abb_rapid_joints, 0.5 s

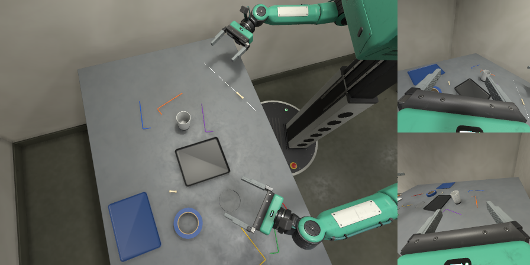R joints -19 4 -3 110 71 -42 111, 473 -107 192, 70 68 -24, 69 -73 -7, 110. L joints -27 32 30 104 110 -47 106, 463 498 279, 85 -46 -23, -47 -88 3, 110. Torso joints 930. Base. Camera 597 567 1029, -2 -34 -94, -100 0 3
T_ROB_R: MoveAbsJ [-19.3,4.0,-3.0,110.2,71.5,-42.3,110.5], vmax, fine, tool0;
T_ROB_R: g_MoveTo 110.0;
T_ROB_L: MoveAbsJ [-27.4,32.2,30.3,103.6,110.1,-47.2,106.3], vmax, fine, tool0;
T_ROB_L: g_MoveTo 110.0;
Set_torso [930.3];
Set_base [0.0,0.0,0.0];

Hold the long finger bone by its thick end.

T_ROB_R: MoveAbsJ [-19.5,4.2,-2.8,110.3,72.1,-42.3,110.2], vmax, fine, tool0;
T_ROB_L: MoveAbsJ [-27.8,32.1,30.4,104.3,109.9,-46.9,106.5], vmax, fine, tool0;
Set_base [46.0,79.6,-2.8];
